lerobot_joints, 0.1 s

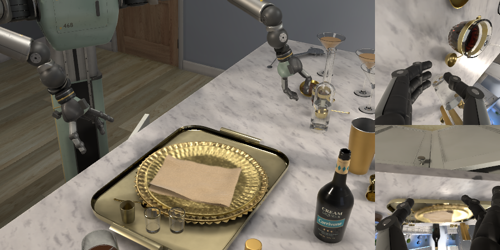R joints 107 43 -123 116 -40 -11 26, 561 -118 85, 37 33 -87, -66 75 0, 98, tips 0 -59 145, 23 102 129, 0 57 147, -23 102 129. L joints 104 65 -119 64 -59 -8 -30, 611 685 96, 31 34 -89, 43 79 44, 24, tips 0 22 145, 23 -20 147, 0 -20 147, -23 -20 147. Torso joints 811. Camera 1801 -416 861, -77 40 -50, 46 89 0
{"right_j1.pos": 107.2, "right_j2.pos": 43.5, "right_j3.pos": -122.5, "right_j4.pos": 116.1, "right_j5.pos": -39.9, "right_j6.pos": -11.2, "right_j7.pos": 25.9, "right_grip.pos": 78, "right_thumb_x.pos": 0.0, "right_thumb_y.pos": -58.8, "right_thumb_z.pos": 145.3, "right_index_x.pos": 23.0, "right_index_y.pos": 102.1, "right_index_z.pos": 129.1, "right_middle_x.pos": 0.0, "right_middle_y.pos": 57.3, "right_middle_z.pos": 146.6, "right_ring_x.pos": -23.0, "right_ring_y.pos": 102.4, "right_ring_z.pos": 129.2, "left_j1.pos": 103.7, "left_j2.pos": 65.3, "left_j3.pos": -119.0, "left_j4.pos": 64.4, "left_j5.pos": -58.9, "left_j6.pos": -7.9, "left_j7.pos": -30.4, "left_grip.pos": 19, "left_thumb_x.pos": 0.0, "left_thumb_y.pos": 21.7, "left_thumb_z.pos": 144.8, "left_index_x.pos": 23.0, "left_index_y.pos": -19.8, "left_index_z.pos": 146.8, "left_middle_x.pos": 0.0, "left_middle_y.pos": -19.9, "left_middle_z.pos": 146.7, "left_ring_x.pos": -23.0, "left_ring_y.pos": -20.0, "left_ring_z.pos": 146.9, "t1.pos": 811.0}

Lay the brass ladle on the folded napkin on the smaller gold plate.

{"right_j1.pos": 107.3, "right_j2.pos": 43.7, "right_j3.pos": -122.5, "right_j4.pos": 116.3, "right_j5.pos": -39.9, "right_j6.pos": -11.3, "right_j7.pos": 25.8, "right_grip.pos": 78, "right_thumb_x.pos": 0.0, "right_thumb_y.pos": -59.2, "right_thumb_z.pos": 145.2, "right_index_x.pos": 23.0, "right_index_y.pos": 102.2, "right_index_z.pos": 129.0, "right_middle_x.pos": 0.0, "right_middle_y.pos": 57.7, "right_middle_z.pos": 146.5, "right_ring_x.pos": -23.0, "right_ring_y.pos": 102.9, "right_ring_z.pos": 129.0, "left_j1.pos": 99.7, "left_j2.pos": 61.6, "left_j3.pos": -119.9, "left_j4.pos": 55.4, "left_j5.pos": -54.6, "left_j6.pos": -3.5, "left_j7.pos": -35.4, "left_grip.pos": 19, "left_thumb_x.pos": 0.0, "left_thumb_y.pos": 21.7, "left_thumb_z.pos": 145.1, "left_index_x.pos": 23.0, "left_index_y.pos": -19.7, "left_index_z.pos": 146.9, "left_middle_x.pos": 0.0, "left_middle_y.pos": -19.9, "left_middle_z.pos": 146.7, "left_ring_x.pos": -23.0, "left_ring_y.pos": -20.3, "left_ring_z.pos": 147.0, "t1.pos": 811.0}
